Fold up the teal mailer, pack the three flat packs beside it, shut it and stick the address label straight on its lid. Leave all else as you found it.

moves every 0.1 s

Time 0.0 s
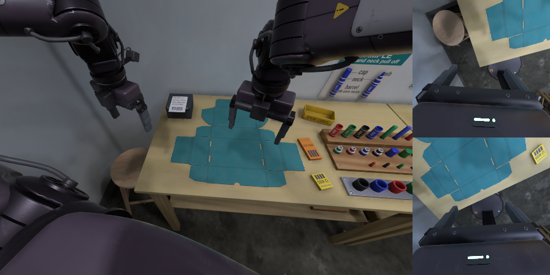C550 R530585321500600500590500456110e557488246 L446589335500600500589500455110e397505280 E526550

R500499498 L500499498
R501497498 L500497499
R501493499e499494502 L501492499e501493502
R501486499e499487503 L501486498e501485502
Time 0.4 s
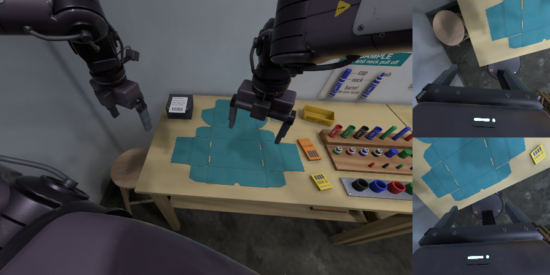C550 R530584321500600500590500456110e557489246 L446588335500600500589500455110e397506279 E526550

R500480498e499482503 L500480498e501480502
R500476498e499480501 L500475498e501478501
R500474498e499479500 L501473498e502477501
R501475498e499480501 L501475498e502478501
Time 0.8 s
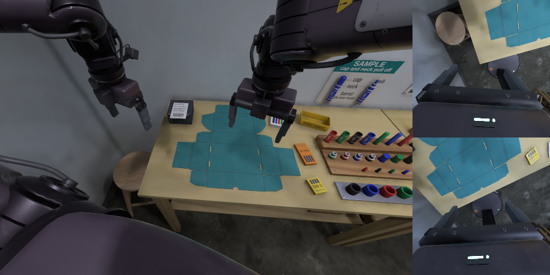C550 R530583321500600500590500456110e557489246 L446587335500600500589500455110e397506279 E526550

R501478499e499481502 L500478499e501479502
R501480499e499481502 L500480499e501479502
R500480498e499481502 L500480499e501480502
R500480498e499481502 L500480498e501480502
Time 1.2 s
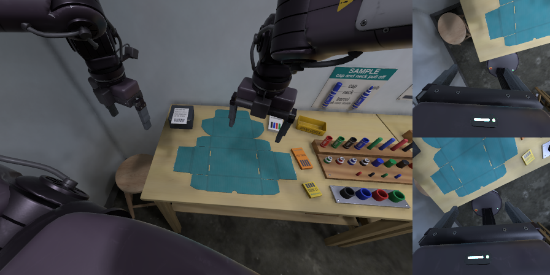C550 R530583321500600500590500456110e557489245 L446587335500600500589500455110e397506279 E526550

R501480498e499481503 L501480498e501480502
R501480498e499481503 L501480498e501480502
R501480498e499481502 L501479498e501480502
R500480499e499481502 L500479498e501480502
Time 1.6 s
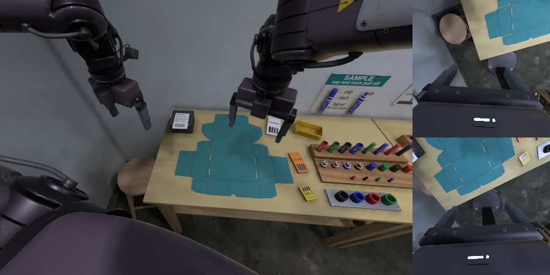C550 R530583321500600500590500456110e557489245 L446587335500600500589500455110e397506279 E526550

R500481499e499482503 L500481498e501480503
R500486498e500483505 L500486499e500482504
R501493498e500490505 L501492499e500489504
L501497498
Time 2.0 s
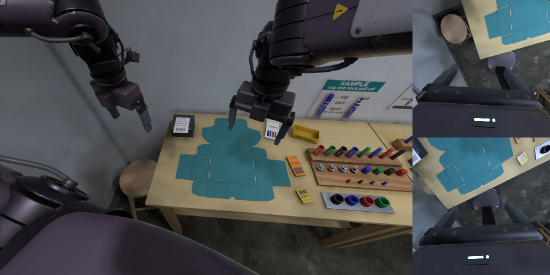C550 R530585321500600500590500456110e557489247 L446589335500600500589500455110e397506280 E526550

hold
hold
hold
hold
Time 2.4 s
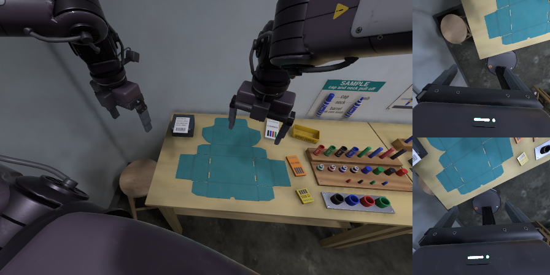C550 R530585321500600500590500456110e557488246 L446589335500600500589500455110e397505280 E526550

B502498505
B507493518
R501499499 B514486534
B520480549
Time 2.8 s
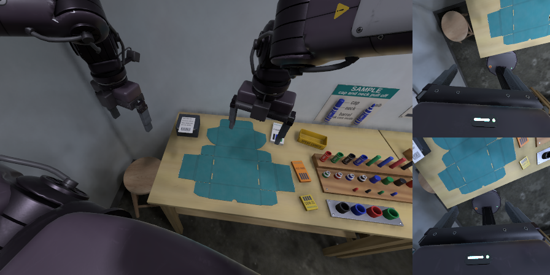C550 R531585322500600500590500456110e557489245 L447589336500600500589500455110e398505282 E526550

B525476559
B528474565
B528474566
B526476562
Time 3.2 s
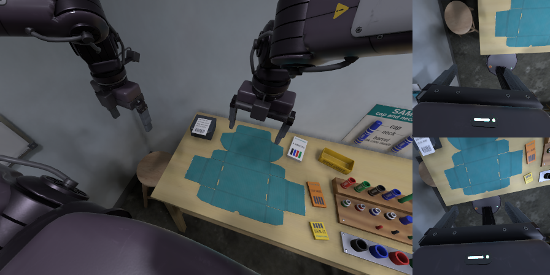C550 R530585321500600500590500456110e555489244 L446588335499600500589500455110e396505282 E526550

B522480554
B516485541
B509491525
L499499497
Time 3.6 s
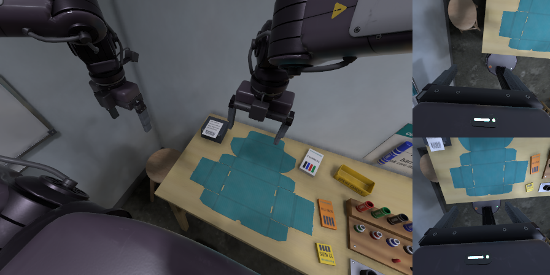C550 R530585321500600499590500456110e556488246 L445589335500600500589500455110e396506279 E526550

hold
hold
hold
hold
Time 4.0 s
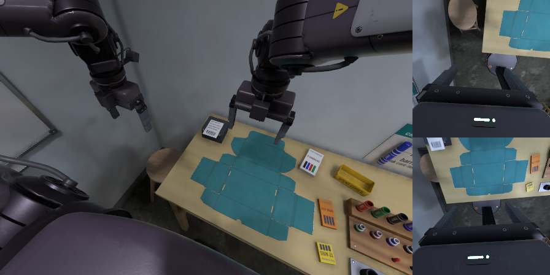C550 R530585321500600500590500456110e557488247 L446589335500600500589500455110e397506280 E526550

hold
E488504
E461512
E431521
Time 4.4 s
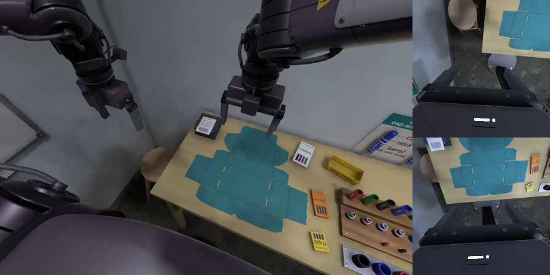C552 R522584324500600500593500464110e555488252 L437588330500600500593500463110e393505270 E521552

E412527
E414527
E438520
hold
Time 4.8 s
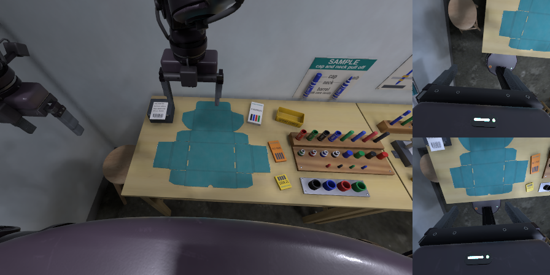C558 R490582328500600500600500497110e545486270 L407586306500600500600500496110e385503235 E502558

hold
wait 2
R501499498
hold
hold
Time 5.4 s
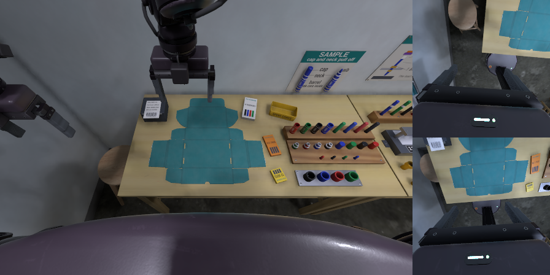C558 R487582328500600500600500499110e543486272 L405586303500600500600500499110e385503232 E500558

hold
R501500499500501500500
R501501499500503500500
R501501498500505501500
R502501499500507501500
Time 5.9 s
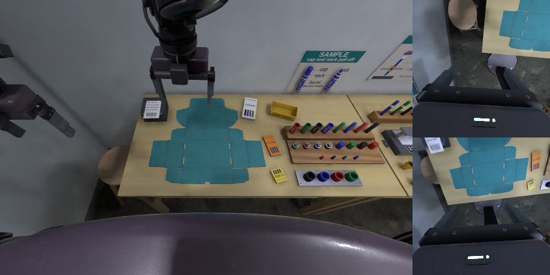C558 R487582327500600500600500494110e544486272 L405586303500600500600500499110e385503232 E500558

R502503499500509501500
R501504499500511502500
R502504499499512502500
R502504499499514502500e502503505
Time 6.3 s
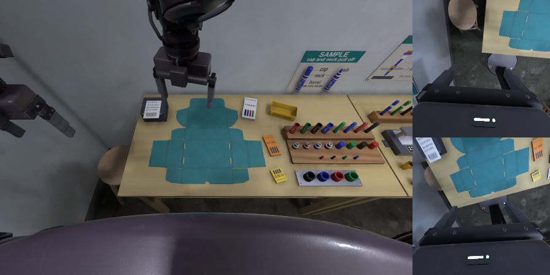C558 R487584328497600499597502476110e546487275 L405586303500600500600500499110e385503232 E500558

R501505499499516502500
R502506498499518502500
R502506498499520502500
R503507499498522502500e505505509
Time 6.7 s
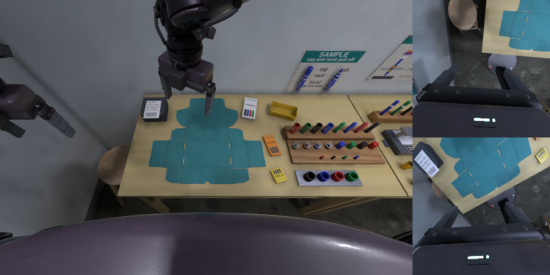C558 R487587328494600498586504449110e549489278 L405586303500600500600500499110e385503232 E500558

R503508499498523502500e505506509
R503508499498524502500e507507510
R503509499497526502500e508508511
R503509499497528502500e508509511
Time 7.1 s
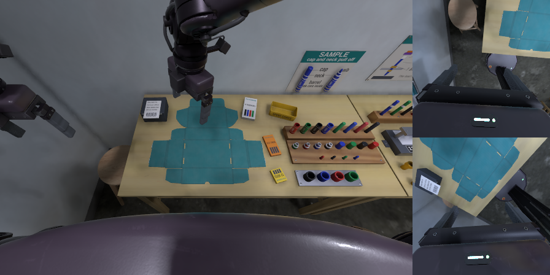C558 R488591328490599497560504420110e553491281 L405586303500600500600500499110e385503232 E500558

R504510498496530502500e509509512
R505510498496531502500e510510512
R505510499496532502500e510511512
R505511499495533501500e510512512
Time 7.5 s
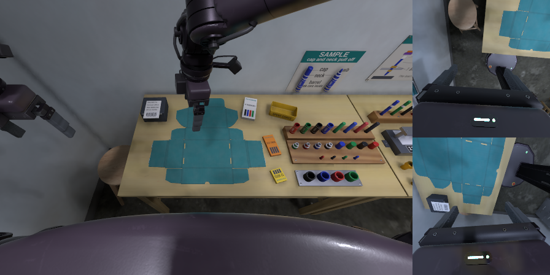C558 R489596328486599496516499401110e558495286 L405586303500600500600500499110e385503232 E500558

R506511498495534501500e510512512
R506512498495535501500e512513511
R506512498494536501500e512514511
R507512498494537501500e512514511
